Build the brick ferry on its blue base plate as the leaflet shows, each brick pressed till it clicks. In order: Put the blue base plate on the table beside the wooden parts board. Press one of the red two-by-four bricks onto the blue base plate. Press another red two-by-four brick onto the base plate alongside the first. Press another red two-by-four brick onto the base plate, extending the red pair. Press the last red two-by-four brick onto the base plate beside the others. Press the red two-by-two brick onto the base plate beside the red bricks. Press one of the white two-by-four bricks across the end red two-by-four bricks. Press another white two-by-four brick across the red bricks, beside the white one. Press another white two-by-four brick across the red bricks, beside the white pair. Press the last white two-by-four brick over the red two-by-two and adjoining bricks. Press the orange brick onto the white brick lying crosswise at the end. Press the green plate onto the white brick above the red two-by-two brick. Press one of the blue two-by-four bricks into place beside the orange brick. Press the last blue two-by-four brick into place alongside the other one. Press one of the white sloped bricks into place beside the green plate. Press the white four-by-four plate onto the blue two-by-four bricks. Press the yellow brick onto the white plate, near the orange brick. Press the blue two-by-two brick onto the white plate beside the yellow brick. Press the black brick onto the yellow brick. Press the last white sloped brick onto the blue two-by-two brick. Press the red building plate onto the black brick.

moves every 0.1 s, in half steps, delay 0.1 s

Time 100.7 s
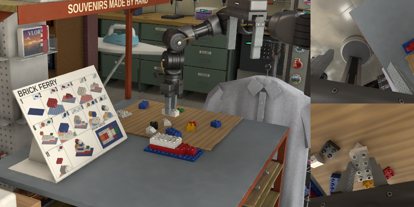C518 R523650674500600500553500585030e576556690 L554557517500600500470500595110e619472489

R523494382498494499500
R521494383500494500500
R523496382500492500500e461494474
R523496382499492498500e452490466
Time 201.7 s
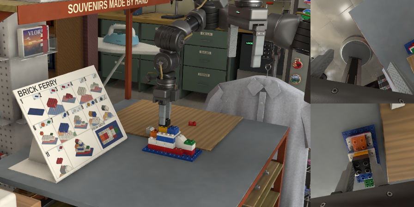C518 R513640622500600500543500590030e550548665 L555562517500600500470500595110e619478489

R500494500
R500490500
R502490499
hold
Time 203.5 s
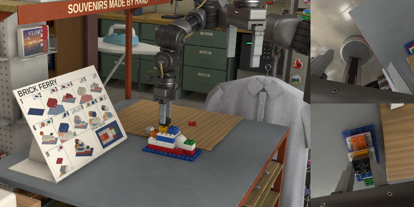C518 R513640623500600500543500590030e550548665 L554562517500600500470500595110e619478489

R500514500
R500518500
R500520500
hold
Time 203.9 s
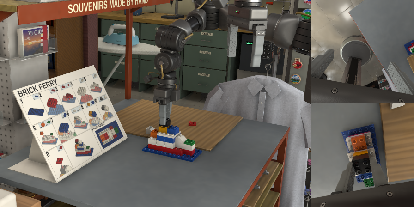C518 R513640622499600499543501590030e550549665 L555561517500600500470500595110e619477489

hold
R500524500
R500528500
hold
hold
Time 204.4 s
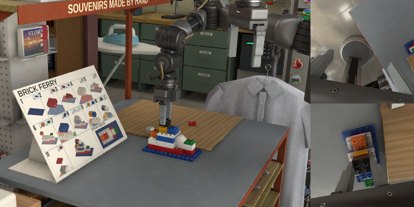C518 R513640622499600499543501590030e550549665 L555561517500600500470500595110e619477489

hold
R500532500
R500536500
hold
hold
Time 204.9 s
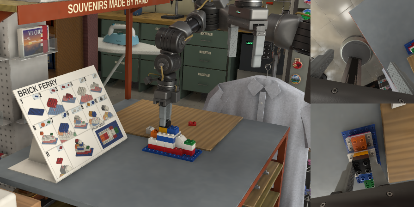C518 R513641622499600500543501590030e550549665 L555562517500600500470500595110e619478489

hold
hold
R500514500
R500502500499500498513
R500500500
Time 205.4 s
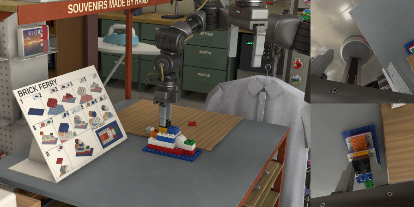C518 R513641622499600500543500590030e550549665 L555562517500600500470500595110e619478489

R500498500
hold
R502494499
R501474502e504480501
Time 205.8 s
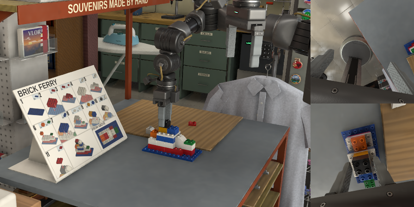C518 R513641622500600500543500590043e550549665 L554562517500600500470500595110e619478489

R498452507500500500508
R493450519
R490468535
R483500553502498499500
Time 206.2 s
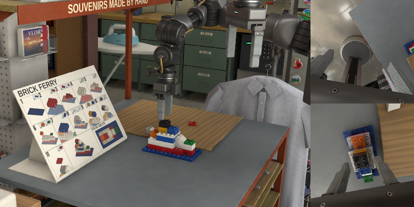C518 R513633625500600500543501590051e553544667 L554562517500600500470500595110e619478489

R477526570
R472546581500496500500
R471556590
R472562592500496500500
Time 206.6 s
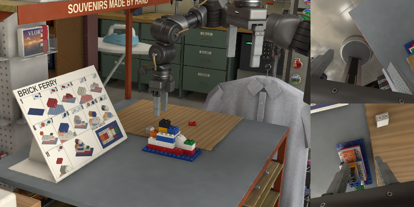C518 R508639639500600500541500591051e555549672 L554562517500600500470500595110e619478489

R471562590
R475558575
R481552556
R490532528501498502500
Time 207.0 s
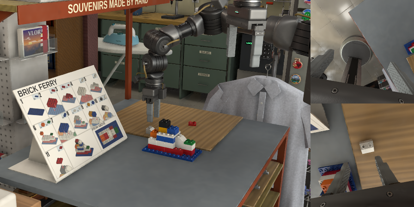C518 R502651656501600500540500592051e555556672 L554562518500600500470500595110e619478489

hold
hold
R502498499
hold
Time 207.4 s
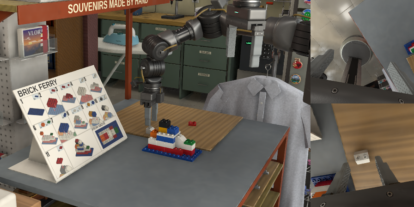C518 R502653659500600500539500592051e555556672 L554562518500600500470500595110e619478489

R500508500
R499522498
R499532498
R502532499
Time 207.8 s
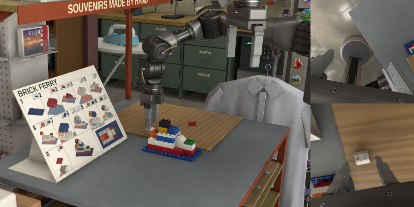C518 R502656659500600500540500592051e554558671 L554562518500600500470500595110e619478489

R502526499
R500518500
R499512498
hold
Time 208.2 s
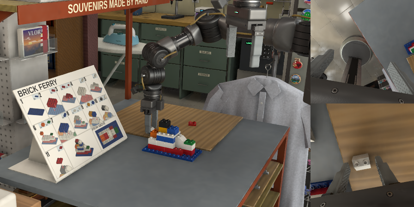C518 R502661659500600500540500592051e554561670 L554562518500600500470500595110e619478489

R500500500
R500498500
R500498500500500500467
hold
hold
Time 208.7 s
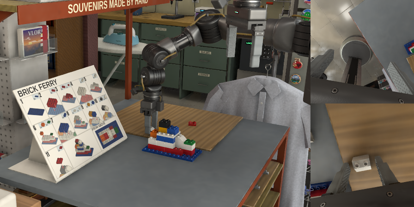C518 R501661659500600500540500592051e554561670 L554562518500600500470500595110e619478489

hold
hold
hold
R501486498
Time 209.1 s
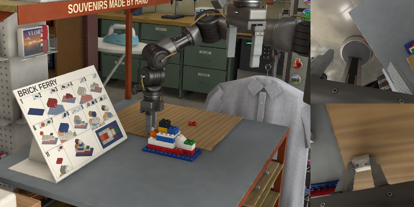C518 R501661659500600500539500592030e554561670 L554562518500600500470500595110e619478489

R505460494
R510438478
R523428458500502500500
R531426438
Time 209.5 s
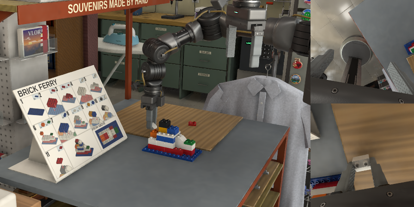C518 R503653656499600500540500592030e556556673 L554562518500600500470500595110e619478489

R538430424499502498500
R540434417
R541434414499504498500
R541436414e490454480
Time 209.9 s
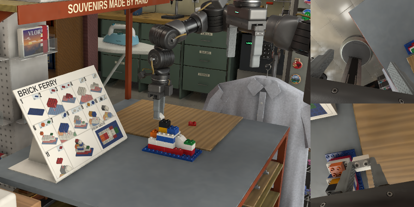C518 R510639640499600500541500591030e557550674 L554562518500600500470500595110e619478489

R542442416e485448471
R537456422499502498500e484450469
R533482436e485466471
R523508453e484488476
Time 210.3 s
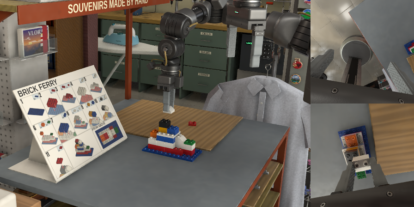C518 R518628624500600500543500590030e554540668 L555562517500600500470500595110e619478489

R514534471
R506538486500500500500
R503522495
hold
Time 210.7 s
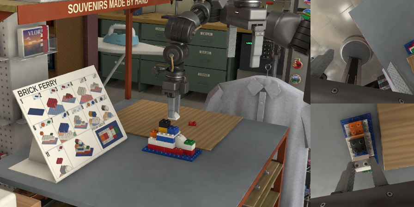C518 R521634619500600500543500590030e552542666 L554562518500600500470500595110e619478489

hold
hold
hold
R498512501
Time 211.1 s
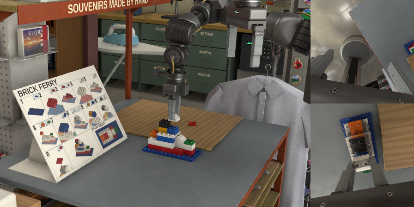C518 R521634619500600500543500590030e552542666 L554562517500600500470500595110e619478489

R498522499
R498524499
R498520501
R500516500500502500500
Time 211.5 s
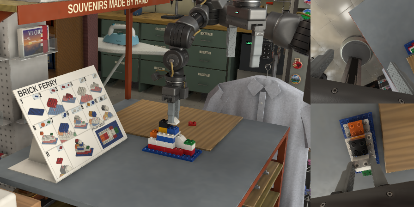C518 R520638619500600500543500590030e551545665 L554562518500600500470500595110e619478489

R500514500
R500514500
R500514500
R502514499
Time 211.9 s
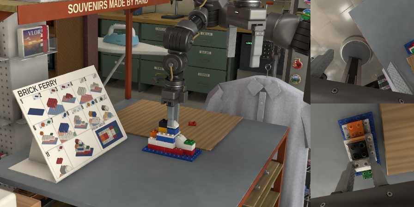C518 R520640619500600500544500590030e550546665 L554562518500600500470500595110e619478489

R502520499
hold
hold
R500508500
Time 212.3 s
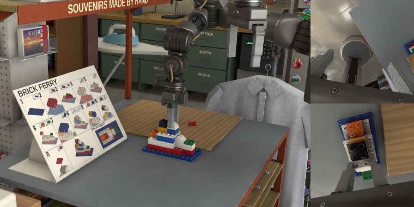C518 R520641619499600500544500590030e550547665 L555562517500600500470500595110e619478489

R500500500499500498513
hold
R502498499500500500500
R502498499
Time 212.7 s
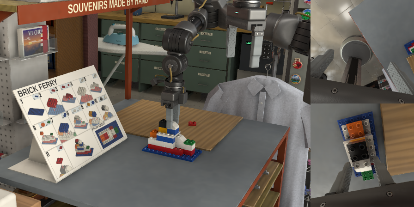C518 R520641619500600500544500590043e550547665 L554562518500600500470500595110e619478489

R502492499
R503472503
R503450511500500500508
R509450531500498500500
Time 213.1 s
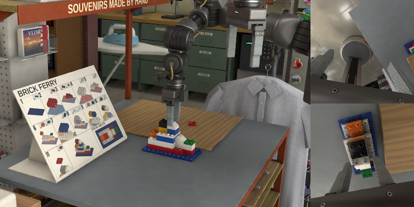C518 R520636620500600500544500590043e552544666 L554562517500600500470500595110e619478489

R520468552500494500500e538488543
R530496579500490500500e555504563
R533518596500486500500
R538532605500484500500
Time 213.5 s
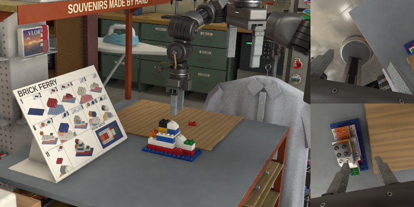C518 R526634634500600500538500593051e562545678 L554562517500600500470500595110e619478489

R538534605500482500500
R538536605502480499500
R538534604502480499500
R537534602500480500500
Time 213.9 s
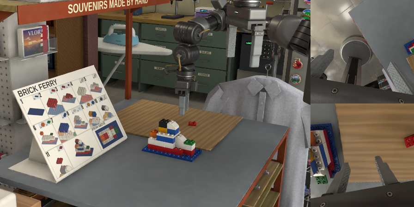C518 R533641655500600500525500597051e578554691 L554562518500600500470500595110e619478489

R536536604500480500500
R538538604502482499500
R537538602502484499500
R530538585502488499500e554520521
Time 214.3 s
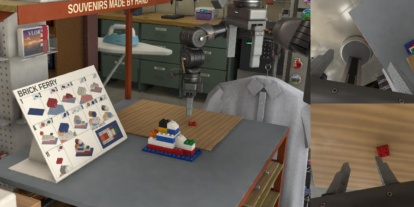C518 R541648676500600499512500599051e594563699 L554562518500600500470500595110e619478489

R521536563501492502500e536508514
R512522534e517500507
R505508511
hold
